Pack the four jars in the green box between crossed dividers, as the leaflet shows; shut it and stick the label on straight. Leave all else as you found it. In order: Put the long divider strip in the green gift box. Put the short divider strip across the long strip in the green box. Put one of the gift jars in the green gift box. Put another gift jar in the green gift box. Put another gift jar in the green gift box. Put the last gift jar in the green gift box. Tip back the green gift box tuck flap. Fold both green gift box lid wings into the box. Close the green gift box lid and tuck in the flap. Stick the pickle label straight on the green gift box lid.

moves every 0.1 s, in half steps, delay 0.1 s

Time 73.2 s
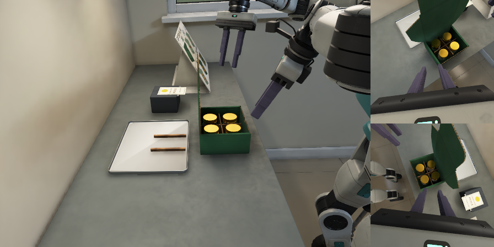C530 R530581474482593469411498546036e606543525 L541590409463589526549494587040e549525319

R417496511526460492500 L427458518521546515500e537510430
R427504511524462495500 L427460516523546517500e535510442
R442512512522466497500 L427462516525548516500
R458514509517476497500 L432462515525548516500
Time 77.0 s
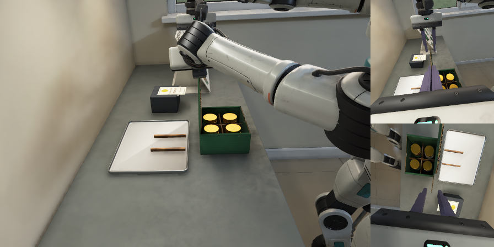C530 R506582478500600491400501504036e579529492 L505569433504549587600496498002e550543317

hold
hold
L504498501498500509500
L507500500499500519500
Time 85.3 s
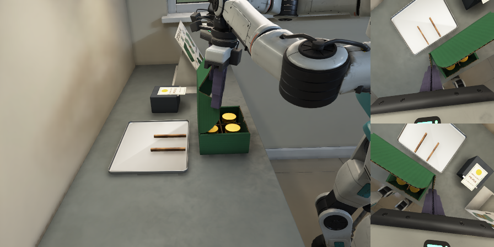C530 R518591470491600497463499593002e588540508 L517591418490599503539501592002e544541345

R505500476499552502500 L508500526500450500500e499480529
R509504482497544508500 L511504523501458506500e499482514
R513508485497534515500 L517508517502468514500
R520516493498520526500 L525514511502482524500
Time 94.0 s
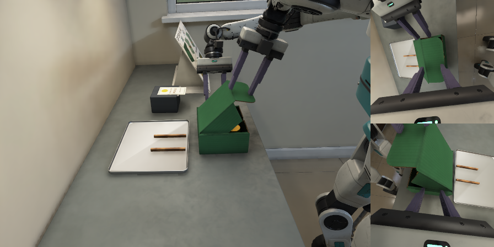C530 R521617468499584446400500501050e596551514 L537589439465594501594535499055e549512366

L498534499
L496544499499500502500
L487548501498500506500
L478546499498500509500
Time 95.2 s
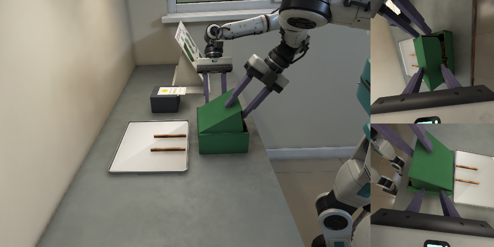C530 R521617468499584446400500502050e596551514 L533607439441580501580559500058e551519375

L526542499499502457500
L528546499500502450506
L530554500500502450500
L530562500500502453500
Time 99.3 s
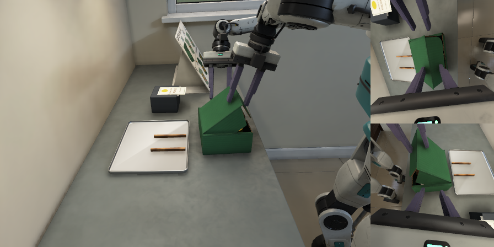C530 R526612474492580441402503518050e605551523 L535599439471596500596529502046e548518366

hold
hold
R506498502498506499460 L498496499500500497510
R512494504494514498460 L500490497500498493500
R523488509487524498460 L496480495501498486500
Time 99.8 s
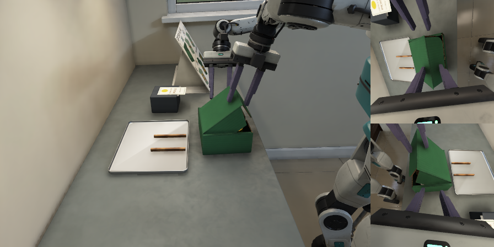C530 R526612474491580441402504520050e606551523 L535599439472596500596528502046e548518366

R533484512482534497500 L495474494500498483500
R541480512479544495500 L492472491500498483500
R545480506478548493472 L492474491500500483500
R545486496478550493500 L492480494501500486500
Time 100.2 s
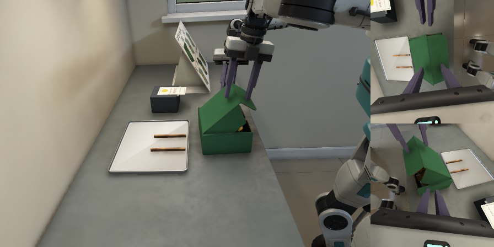C530 R533609476477573436410509543009e622551532 L534594438484599499599516504056e547517364

R542492486478550493500 L494488498502500491500
R541500478479550492500 L497496498
R539502471480550493500
R531502468480546493500
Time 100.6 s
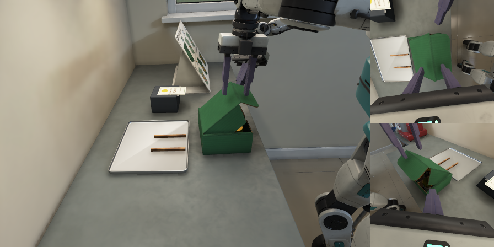C530 R542607474456565438433522571000e642548538 L533591437491600500600509503056e547518362

R525500469478544493500
R520500470479538495500
R514500471482532494500
R510502473484528495500
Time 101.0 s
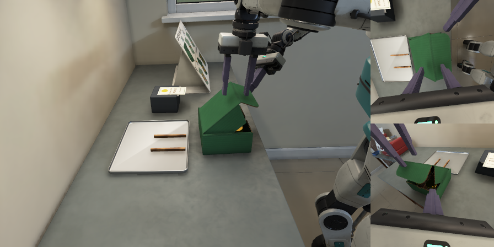C530 R548607467439558446460536584000e651545539 L533591437491600500600509503056e547518362

R507502470484526495500e510536493
R502502464485524497500
R496502468490520497500
R492500474493512500500 L500500500
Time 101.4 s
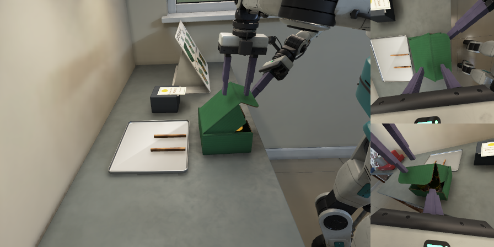C530 R550608460431554452478547585000e653551538 L533591437491600500600509503056e547518362

R492500484497506500500
R496500492
hold
hold
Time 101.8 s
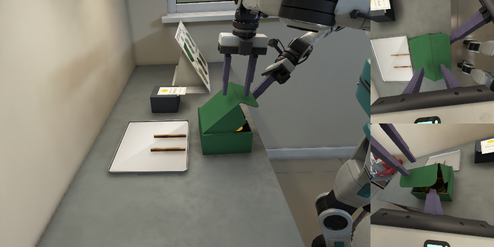C530 R548608456428553455483550585000e651557536 L533591437491600500600509503056e547518362

R491498496 L500496500
R481496489 L500492500
R475490484 L500486500
R473482485 L500482500
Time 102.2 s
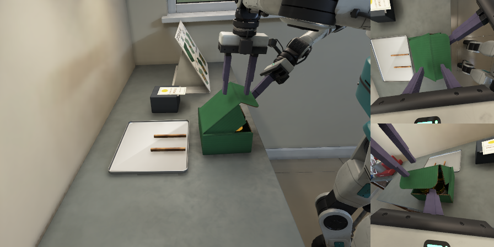C530 R546607455428553455483550585000e649559535 L533590437491600500600509503056e547517362

R479472492 L500482500
R486464495 L500488500
R490462497
R491468498
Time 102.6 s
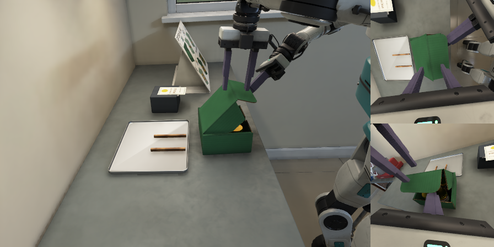C530 R542601453428553455483550585000e644560535 L533586437491600500600509503056e547516362

R494484498
R496504495
R496528495e495512494 L500500500
R496544492e496520492
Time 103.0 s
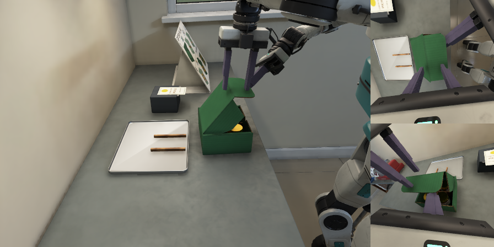C530 R540598452428553455483550585000e643559535 L533586437491600500600509503056e547516362

R495542494e497522490
R496532495e498518493
R498518499
hold
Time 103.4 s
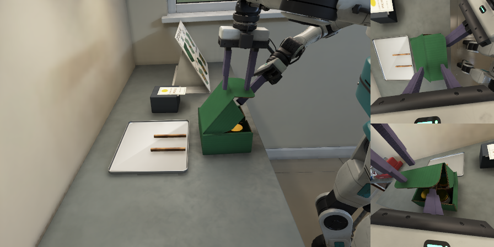C530 R539606451428553455483550585000e642563533 L533586437491600500600509503056e547516362

hold
hold
R494504495
R487508491
R478514486500502500500
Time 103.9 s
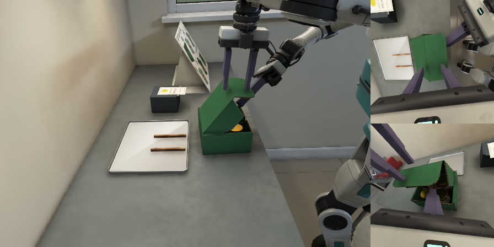C530 R539607450428553455483550585000e641564533 L533586437491600500600509503056e547516362

R469520482
R464522478
R464522478500502500500
R468524479
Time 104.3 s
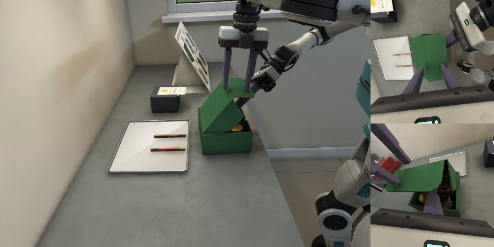C530 R532611447428553455484550585000e635570529 L533586437491600500600509503056e547516362

R471524481
R476522485
R479518487
R485516489
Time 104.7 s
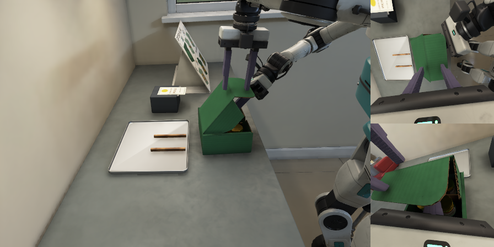C530 R526616443428553456485550585000e629575524 L533586437491600500600509503056e547516362

R490514493
R496510499
R498506499
Re497496500
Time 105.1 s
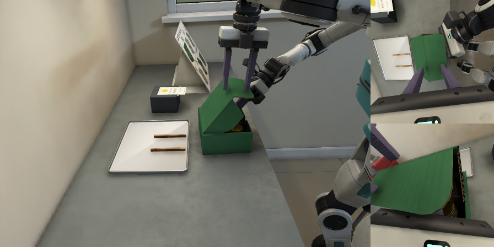C530 R523619441427553456484550585000e628577521 L533586437491600500600509503056e547516362

hold
hold
hold
hold
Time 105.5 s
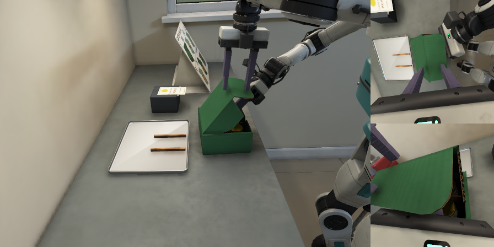C530 R523619441427552456484550585000e628577522 L533586437491600500600509503056e547516362

R502508501
R502510501
R501510498
R502510497
R504510495
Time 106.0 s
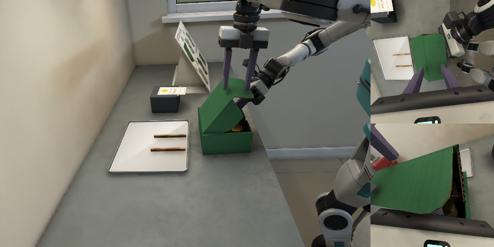C530 R523619441427552456484550585000e628577521 L533586437491600500600509503056e547516362

R502510494
R503510492
R502510494
hold
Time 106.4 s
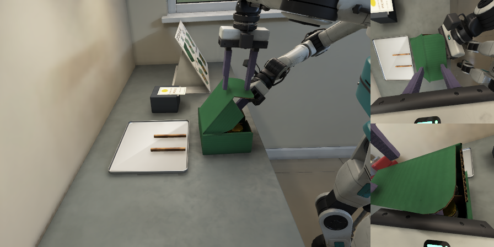C530 R523619440427552456484550585000e628578521 L533586437491600500600509503056e547516362

R502508497
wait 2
R502506497
R502504497
R504498498
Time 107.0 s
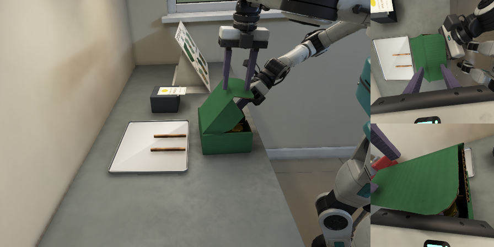C530 R523619440427552456484550585000e627578521 L533586437491600500600509503056e547516362

R506492502
R511484508
R515480513
R523478517
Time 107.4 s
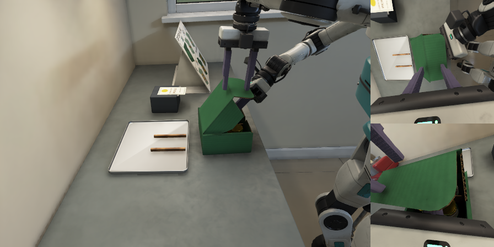C530 R525617441427553456485550585000e628577522 L533586437491600500600509503056e547516362

R529478521
R535478526
R540476527
R540476527e538464530
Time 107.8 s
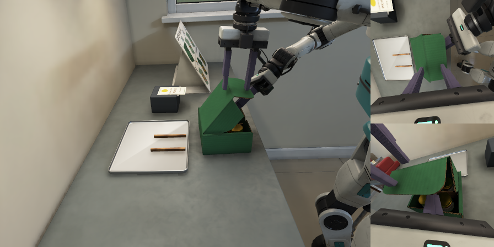C530 R532612446427553456485550585000e634572527 L533586437491600500600509503056e547516362

R538478526e534462528
R527484520
R518490513
R508496506
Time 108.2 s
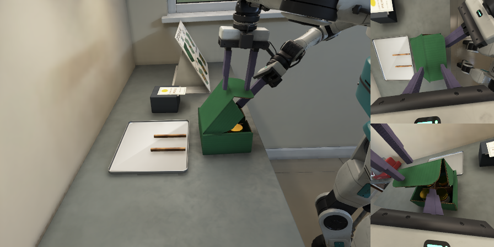C530 R539608451427553456485550585000e642565532 L533586437491600500600509503056e547516362

hold
hold
R504500508500498500500
R513500517502494501500
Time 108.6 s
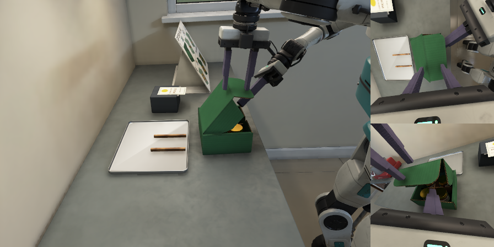C530 R540607451428553456485550585000e643564533 L533586437491600500600509503056e547516362

R522502531506488502500
R528502540509482502500
R520500540509480502500
R510500534509478504500e504442515
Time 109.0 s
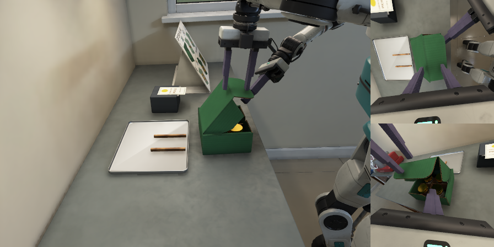C530 R545607458432555451475546586000e647555537 L533586437491600500600509503056e547516362

R505502531510476503540
R500500530512474504540
R495500524514470505540
R490500520515468503540
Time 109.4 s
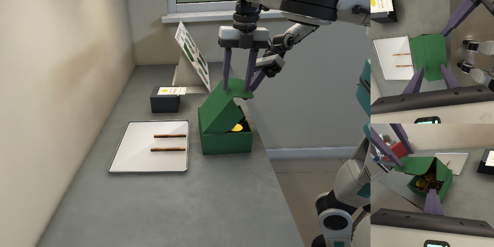C530 R546608465440557444459538583000e648545539 L533586437491600500600509503056e547516362

R487500521515466503540
R482500524518456506527
R474502528523446509500
R466500522526442509500
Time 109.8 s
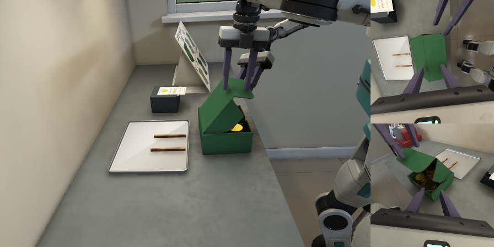C530 R542608470455563436434526571050e643547538 L533586437491600500600509503056e547516362

R459500515526442509500
R454500508528440509500
R450504503528440509500
R450504500528444509500
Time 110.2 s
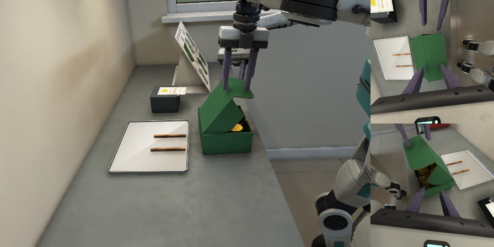C530 R533608474481573435408509538050e623550533 L533586437491600500600509503056e547516362

R454508498526448509500
R462514492522456507500 L500500500
R472524484516468505500
R484530478510484503500
